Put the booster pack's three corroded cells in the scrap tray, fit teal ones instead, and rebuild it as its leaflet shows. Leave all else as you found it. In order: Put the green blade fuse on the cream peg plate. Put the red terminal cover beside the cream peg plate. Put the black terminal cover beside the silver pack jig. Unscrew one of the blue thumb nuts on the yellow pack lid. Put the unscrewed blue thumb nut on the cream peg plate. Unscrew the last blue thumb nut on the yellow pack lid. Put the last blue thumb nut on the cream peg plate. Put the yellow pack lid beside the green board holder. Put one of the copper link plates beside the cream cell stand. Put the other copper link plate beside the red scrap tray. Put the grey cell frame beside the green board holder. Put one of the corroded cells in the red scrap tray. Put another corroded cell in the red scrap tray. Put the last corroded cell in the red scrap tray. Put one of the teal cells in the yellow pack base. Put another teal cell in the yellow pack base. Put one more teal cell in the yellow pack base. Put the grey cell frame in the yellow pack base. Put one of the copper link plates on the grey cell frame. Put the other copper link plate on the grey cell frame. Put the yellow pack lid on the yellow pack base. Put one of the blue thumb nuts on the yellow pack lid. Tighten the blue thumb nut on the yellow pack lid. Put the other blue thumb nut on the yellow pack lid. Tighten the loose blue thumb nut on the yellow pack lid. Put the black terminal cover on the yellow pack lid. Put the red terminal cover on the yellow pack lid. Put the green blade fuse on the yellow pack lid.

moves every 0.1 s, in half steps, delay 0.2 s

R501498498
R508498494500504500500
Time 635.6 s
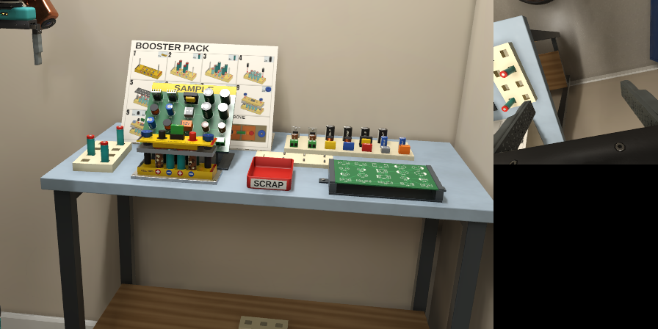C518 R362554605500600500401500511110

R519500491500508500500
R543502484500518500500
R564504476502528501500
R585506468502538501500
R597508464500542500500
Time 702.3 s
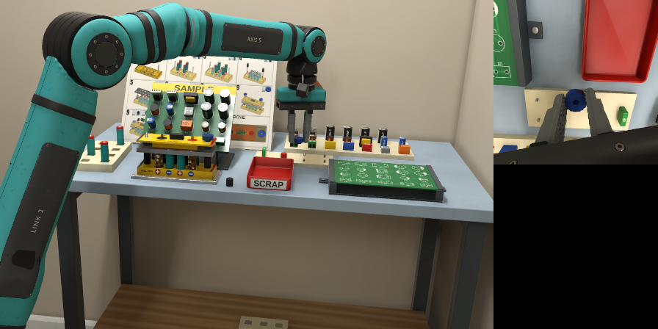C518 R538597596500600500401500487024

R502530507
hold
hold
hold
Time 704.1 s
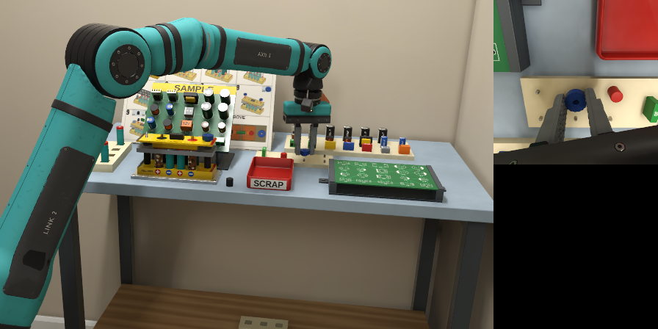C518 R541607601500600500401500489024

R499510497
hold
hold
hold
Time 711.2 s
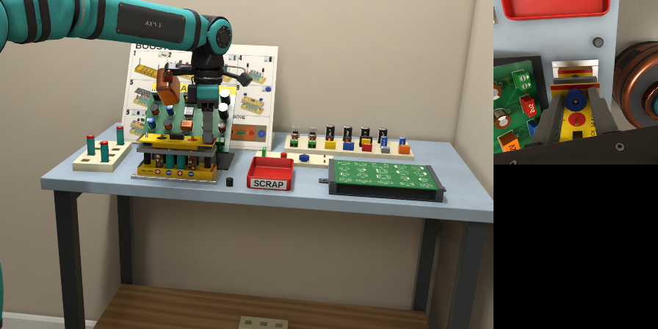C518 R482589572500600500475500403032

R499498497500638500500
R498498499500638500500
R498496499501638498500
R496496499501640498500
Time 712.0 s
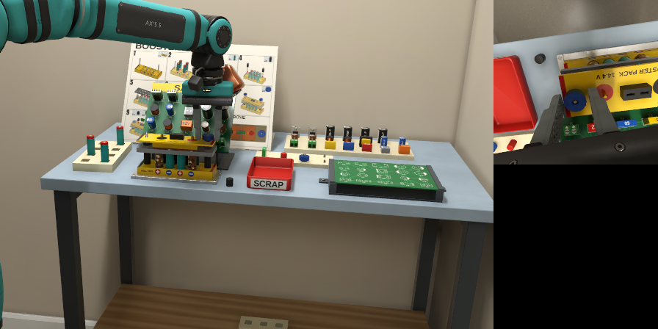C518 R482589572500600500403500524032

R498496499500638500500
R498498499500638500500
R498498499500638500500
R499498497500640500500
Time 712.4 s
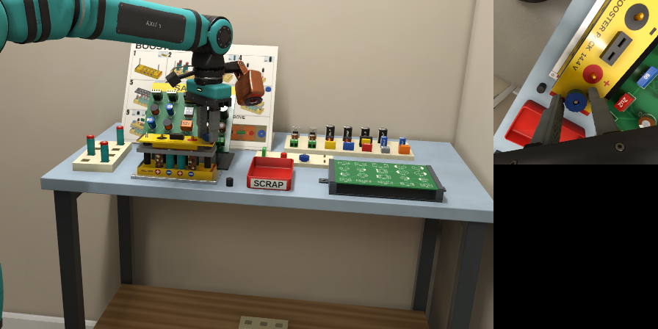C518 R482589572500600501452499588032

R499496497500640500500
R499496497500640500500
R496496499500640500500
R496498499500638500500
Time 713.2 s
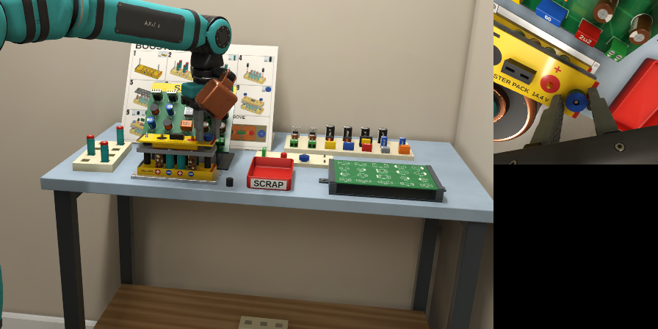C518 R482589572501600500592499540032

R498498499500632500500
R498496499500594500500
R498496499500550500468
R499496497502518501500
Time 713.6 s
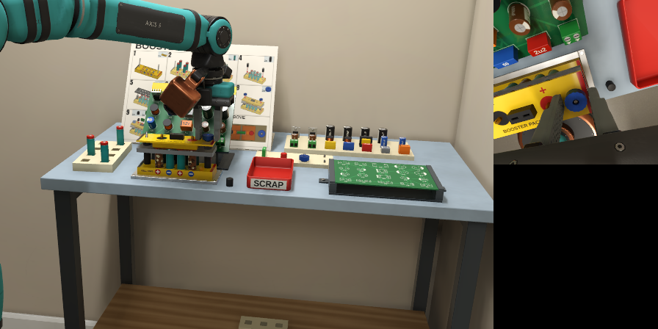C518 R482589572500600500594500465032

hold
hold
R498498499500500500500
hold
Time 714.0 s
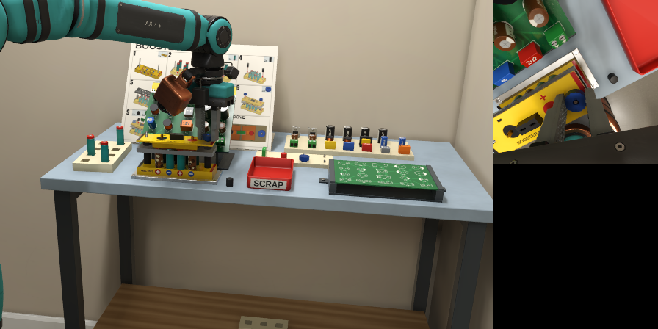C518 R482589572500600500591500458024

hold
hold
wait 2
R499498497500454500500
R499498497500408500500
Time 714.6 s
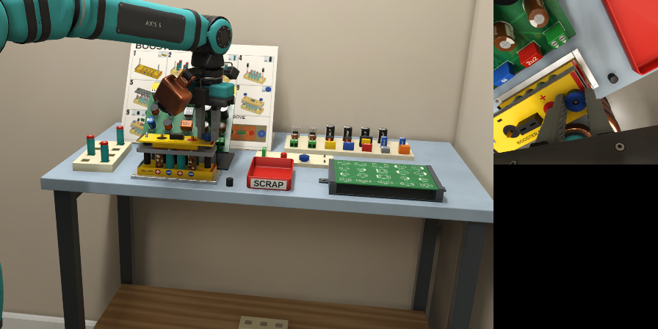C518 R482589572500600500591500458024

R499498497500370500500
R499498497500362500500
R496498499500362500500
R496498499500362500500
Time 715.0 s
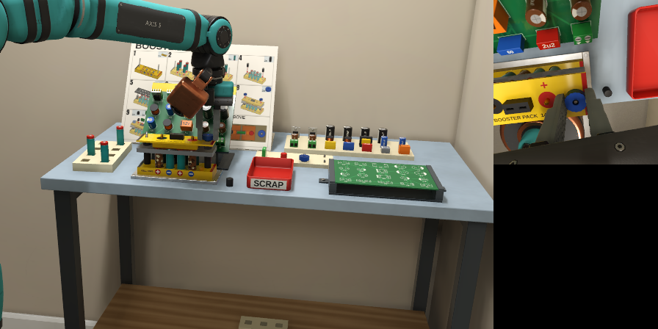C518 R482589572500600500598500519024

R496498499500362500500
R499498497500360500500
R499498497500360500500
R499498497500360500500
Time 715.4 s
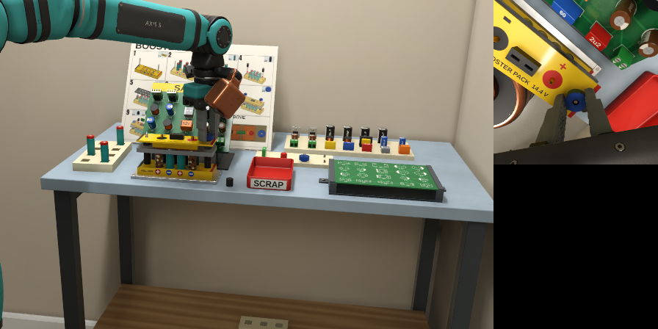C518 R482589572500600500553500585024

R499498497500360500500
R499498497500360500500
R497498497501360498500
R497498497501360498500
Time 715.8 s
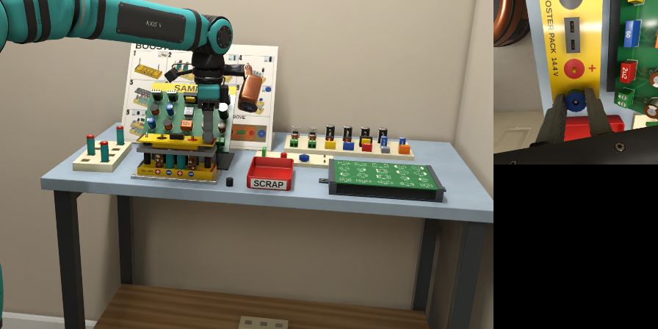C518 R482589572500600500473500596024

R496498499501362498500
R498498499500362500500
R498498499498360499500
R498498499501360498500
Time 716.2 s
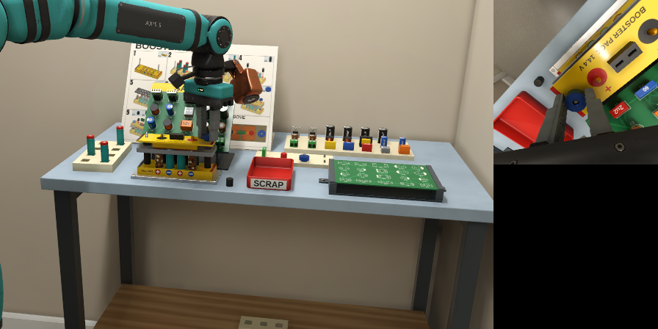C518 R482589572500600500407500536024

R499498497501360498500
R499498497501362498500
R499498497501360498500
R499498497501360498500
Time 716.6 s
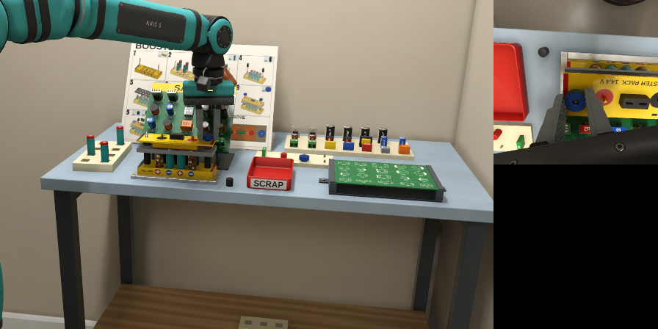C518 R482589572500600500407500464024

R499498497501360498500
R498498499501360498500
R498498499501360498500
R498498499501360498500
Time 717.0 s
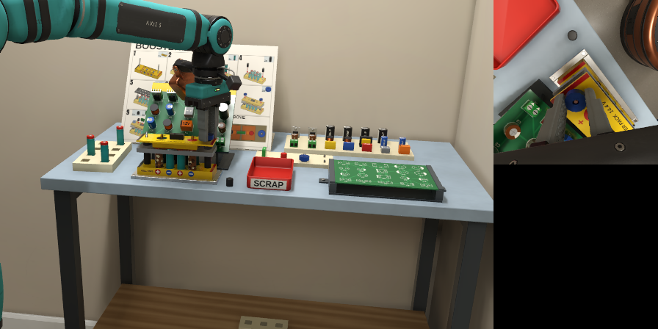C518 R482589572500600500464500407024

R498498499501362498500
R498498499501368498500
R498498499501406498500
R499498497500448500510
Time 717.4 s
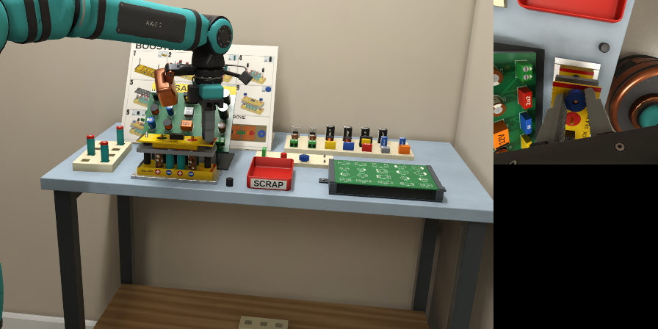C518 R482589572500600500544500410024

R499498497500482500508
hold
R496496499
hold
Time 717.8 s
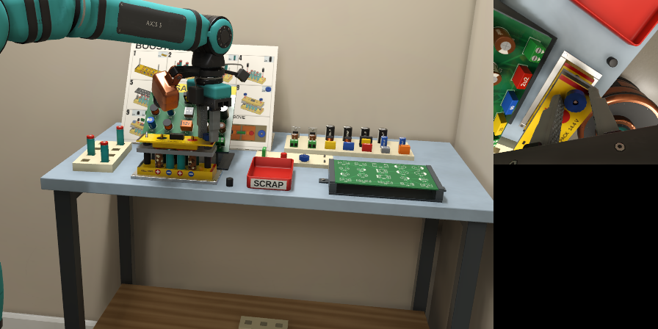C518 R482589572500600500563500423032

hold
hold
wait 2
R499498497500546500500
R499498497500592500500
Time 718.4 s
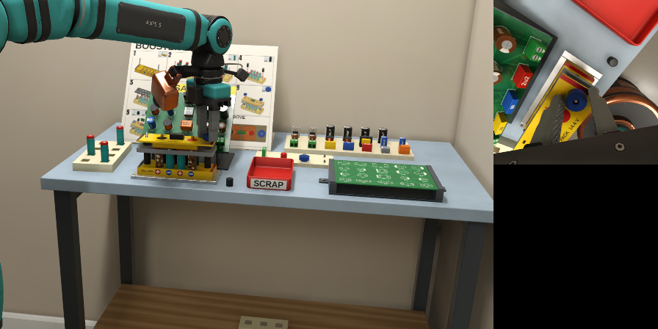C518 R482589572500600500563500423032

R499498497500630500500
R498496499503638499500
R498496499503640499500
R498496499503640499500
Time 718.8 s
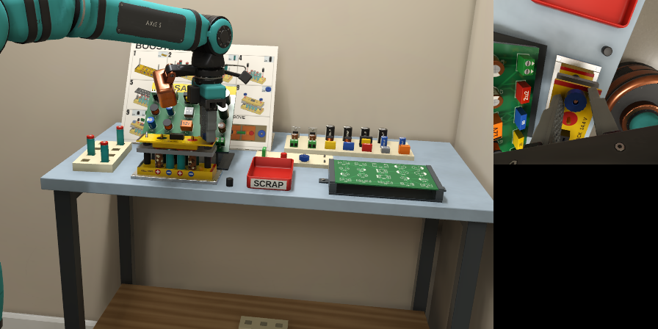C518 R482589572500600500506500400032

R499498497500640500500
R499498497500638500500
R497498497500638500500
R496496499502638501500
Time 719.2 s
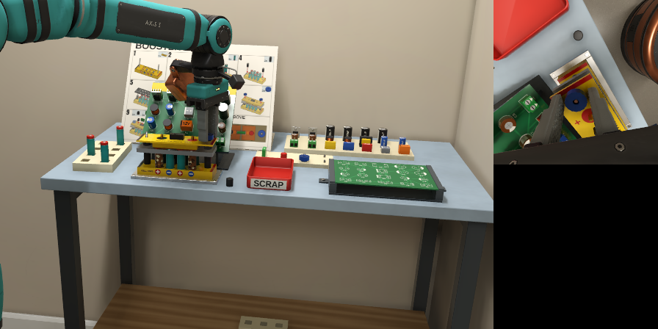C518 R482589572500600500438500422032

R496496499502640501500
R498496499503640499500
R499498497501640498500
R499498497500640500500
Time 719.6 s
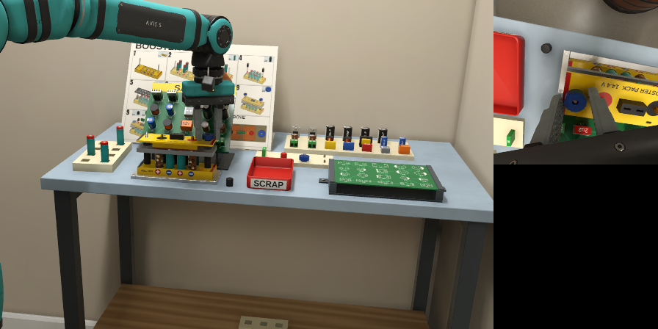C518 R482589572500600500400500493032

R499498497500640500500
R498498499500638500500
R496496499500638500500
R496496499500638500500
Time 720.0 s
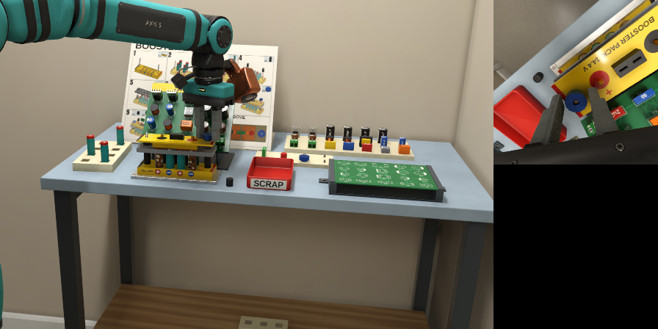C518 R482589572500600500428500569032

R499496497500640500500
R499498497500640500500
R498498499500640500500
R496498499500640500500
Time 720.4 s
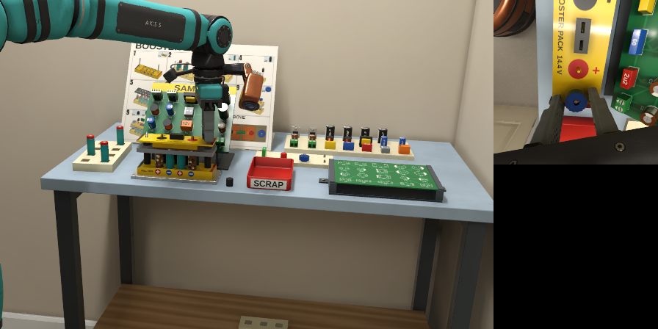C518 R482589572500600500502500600032

R498498499500638500500
R499498497500638500500
R499496497500638500500
R499496497500640500500
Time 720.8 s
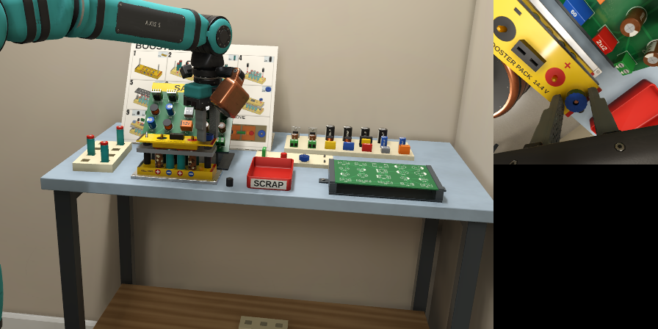C518 R482589572500600500575499566032

R498496499500640500500
R498498499502632501500
R498498499502594501500
R497498497502552501468
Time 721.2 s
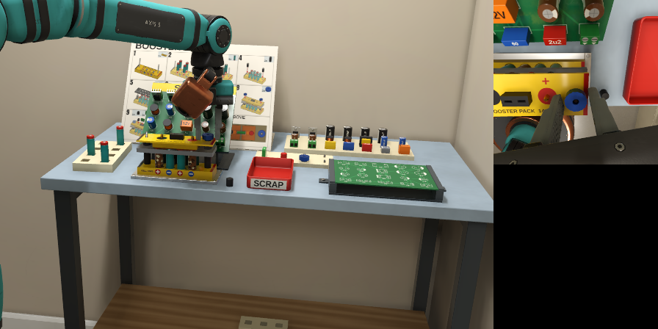C518 R482589572501600500599499489032

hold
R497498497499506502500
hold
hold
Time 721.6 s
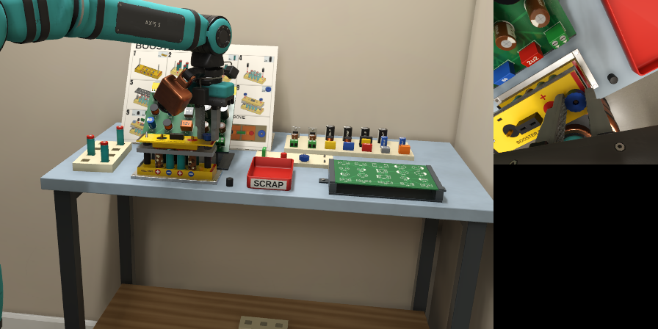C518 R482589572501600500591500458024

hold
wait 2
R498498499500454500500
R498498499500406500500
R498498499500370500500
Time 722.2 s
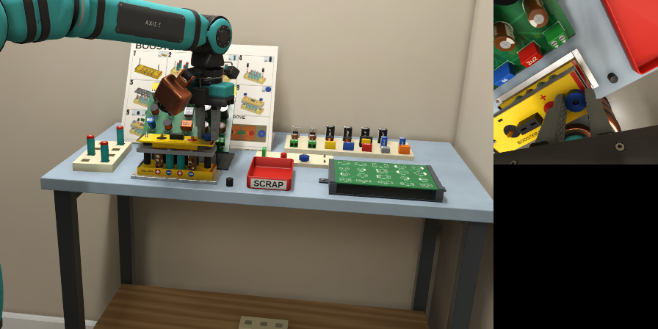C518 R482589572500600500590500457024

R498498499500362500500
R498498499500362500500
R498498499500360500500
R498498499500360500500
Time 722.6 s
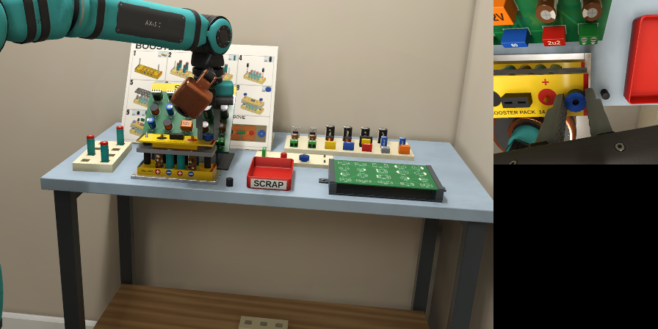C518 R482589572500600500596500528024

R499498497500360500500
R499498497500360500500
R499498497501360498500
R498498499499360497500
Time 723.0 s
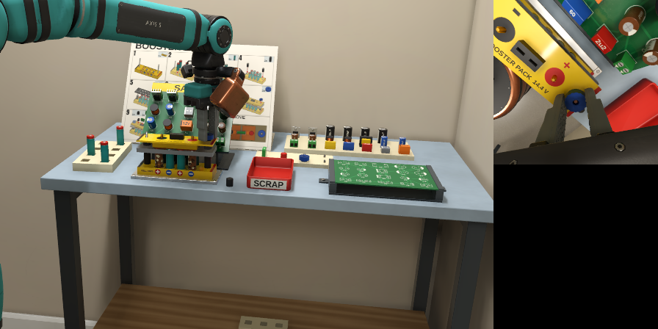C518 R482589572500600500544500590024

R498498499501362498500
R498498499501362498500
R499498497501360498500
R499498497501360498500
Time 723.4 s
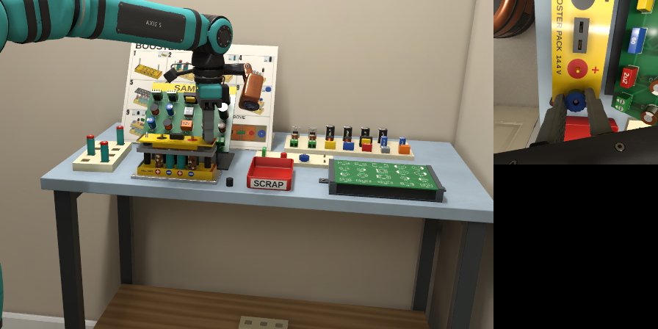C518 R482589572500600500463500593024

R499498497501360498500
R499498497501362498500
R499498497501360498500
R499498497501360498500
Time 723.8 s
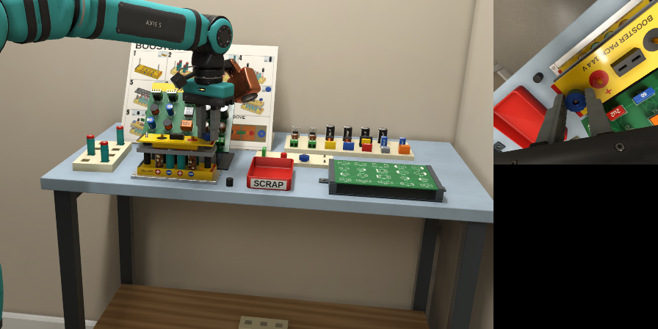C518 R482589572500600500406500535024

R498498499501360498500
R498498499501360498500
R498498499501360498500
R499498497501360498500
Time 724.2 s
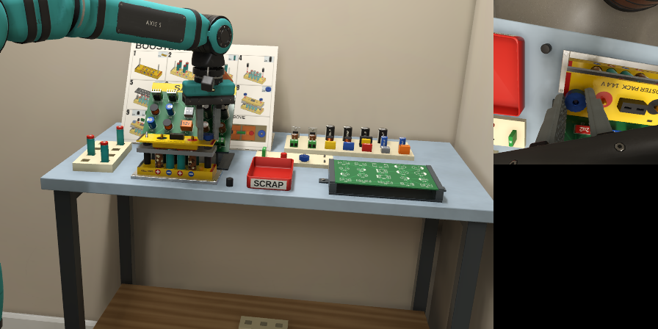C518 R482589572500600500411500455024

R499498497501362498500
R499498497501362498500
R498498499501362498500
R498498499501360498500
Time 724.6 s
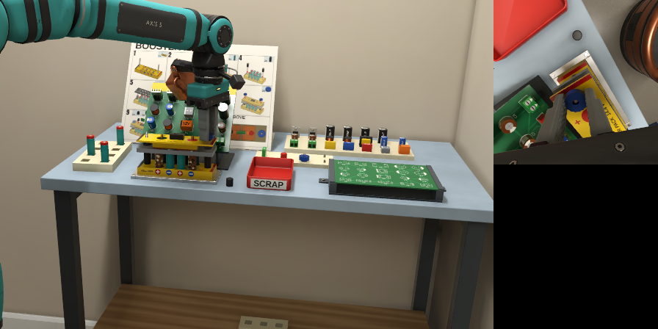C518 R482589572500600500473500404024

R498498499501368498500
R496498499501404498500
R497498497501448498510
R497498497500482500508
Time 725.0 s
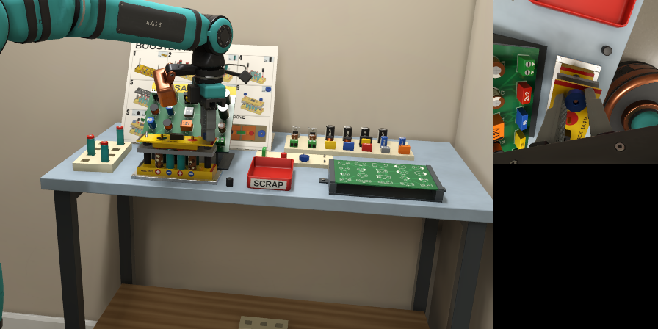C518 R482589572500600500551500414024

hold
R498496499
hold
hold
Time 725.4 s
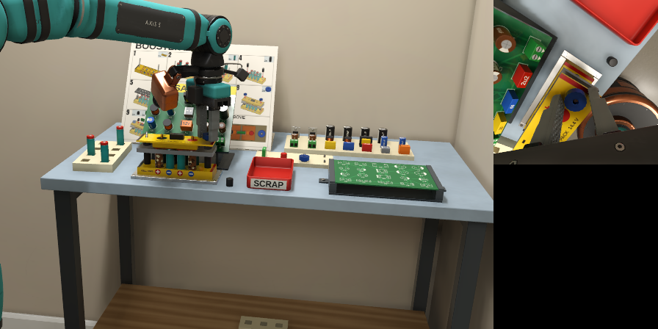C518 R482589572500600500563500423032

hold
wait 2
R499498497500546500500
R499498497500592500500
R499498497500628500500
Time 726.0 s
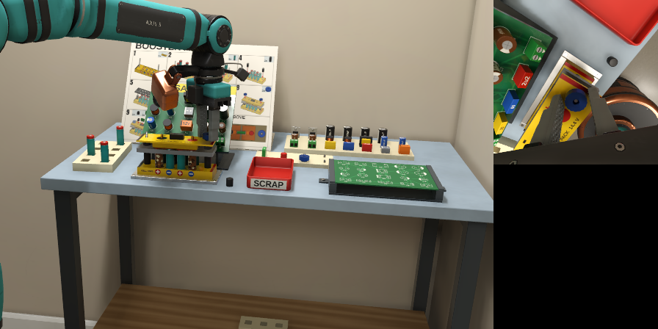C518 R482589572500600500563500422032

R498496499503638499500
R498496499503640499500
R496496499503640499500
R497498497500638500500
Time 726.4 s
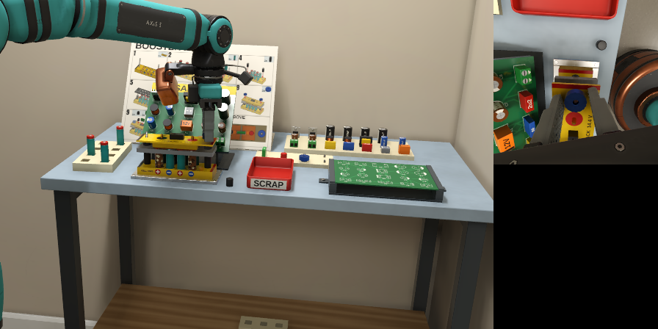C518 R482589572500600500496500400032

R499498497500638500500
R499498497500640500500
R498498499502640501500
R496496499502640501500
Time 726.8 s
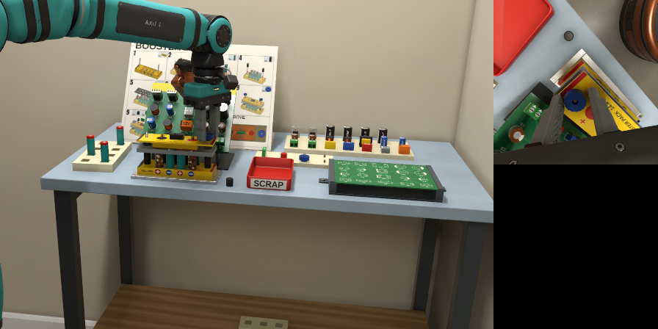C518 R482589572500600500424500436032

R499496497503638499500
R499496497501640498500
R499498497500640500500
R496498499500640500500
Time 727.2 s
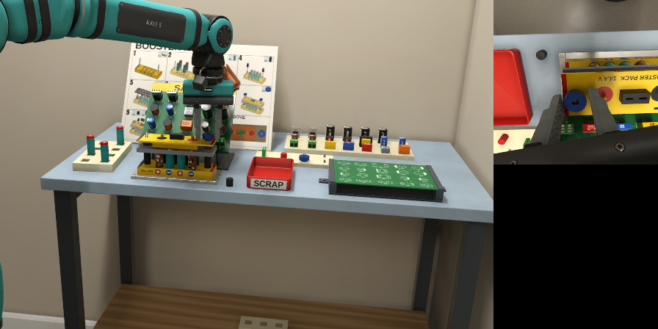C518 R482589572500600500401500513032

R498498499500638500500
R498496499500638500500
R498496499500640500500
R498498499500640500500
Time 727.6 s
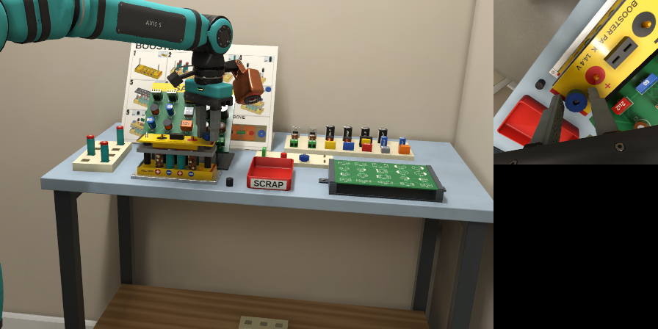C518 R482589572500600500443500582032

R497498497500640500500
R497498497500638500500
R497496497500638500500
R498496499500640500500
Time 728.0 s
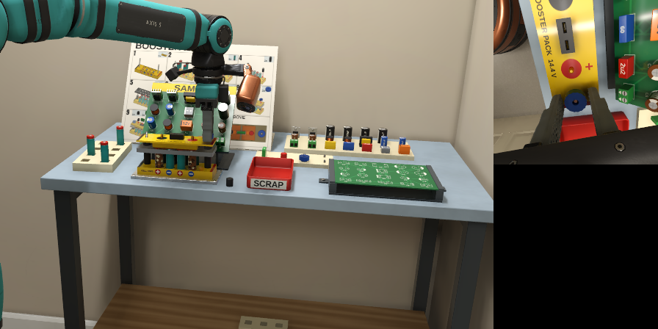C518 R482589572500600500533500595032

R498498499500640500500
R498498499500640500500
R499498497500638500500
R499496497500638500500
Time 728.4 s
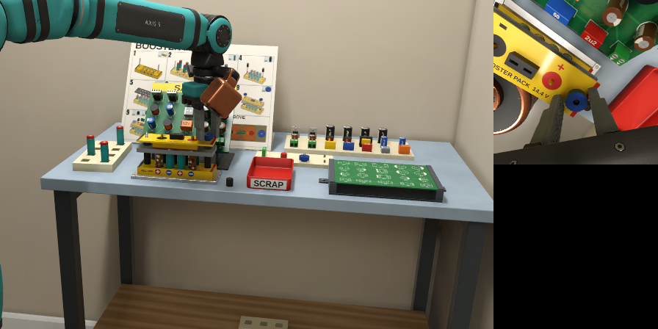C518 R482589572501600500592499540032

R499496497502632501500
R498498499502596501500
R498498499502552501468
hold
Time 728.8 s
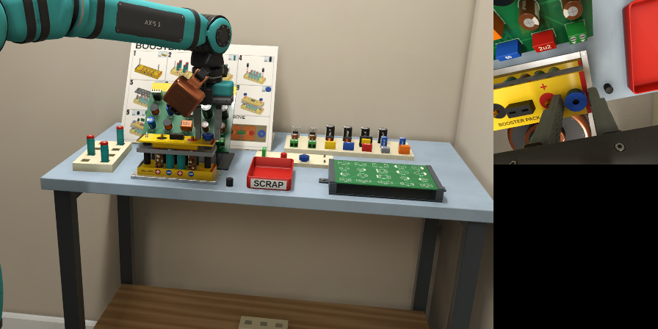C518 R482589572501600500596499471032

R499496497499504502500
hold
hold
hold
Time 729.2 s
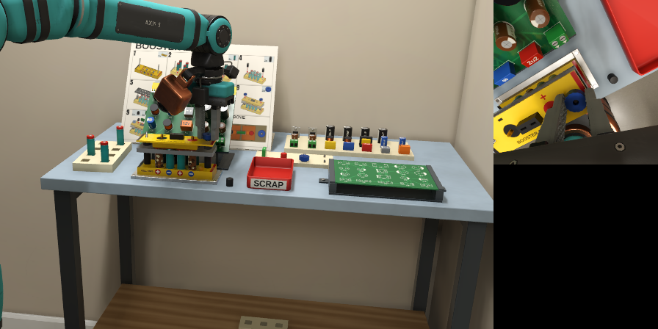C518 R482589572500600500591500458024

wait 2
R496496499500454500500
R496496499500408500500
R497496497500370500500
R499496497500362500500
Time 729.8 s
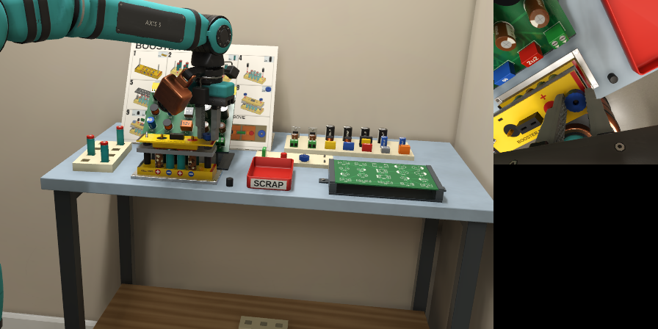C518 R482589572500600500595500469024

R499496497500360500500
R498496499500360500500
R498498499500362500500
R498498499500362500500
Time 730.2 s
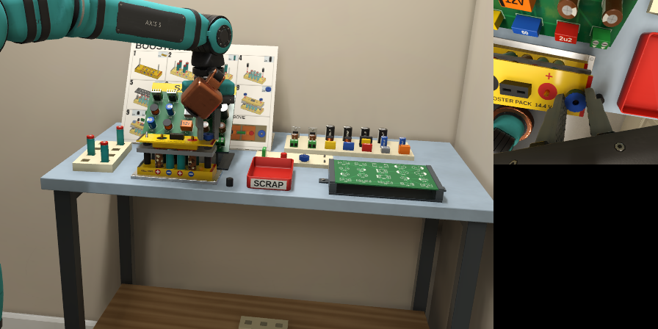C518 R482589572500600500588500548024

R498498499501362498500
R498498499501360498500
R499498497501360498500
R497498497501360498500
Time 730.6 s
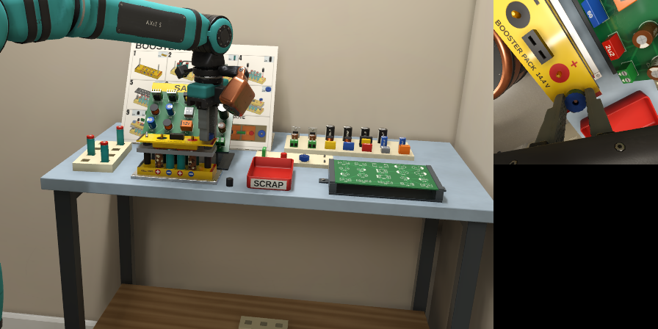C518 R482589572500600500525500597024

R497498497501360498500
R499498497501360498500
R498498499501360498500
R498498499500360500500
